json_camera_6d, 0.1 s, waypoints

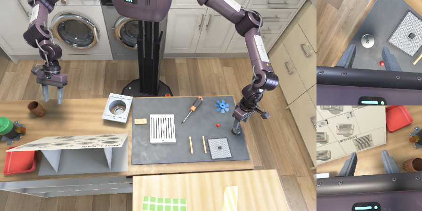R -467 -25 878, -15 92 35, -98 -18 5, 53. L 411 87 990, 8 65 75, -84 45 -30, 56. Base. Camera 1000, 4 -49 -87
{"right": {"position": [-0.467, -0.025, 0.878], "rotation": [-0.106, 0.340, -0.935, -0.983, -0.176, 0.048], "gripper": 0.053}, "left": {"position": [0.411, 0.087, 0.990], "rotation": [0.534, 0.612, -0.583, -0.842, 0.448, -0.300], "gripper": 0.056}, "base": [0.000, 0.000, 0.000]}

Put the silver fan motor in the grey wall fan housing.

{"right": {"position": [-0.467, -0.025, 0.878], "rotation": [-0.106, 0.340, -0.935, -0.983, -0.175, 0.047], "gripper": 0.053}, "left": {"position": [0.415, 0.094, 1.003], "rotation": [0.542, 0.611, -0.577, -0.836, 0.460, -0.299], "gripper": 0.056}, "base": [0.000, 0.000, 0.000]}
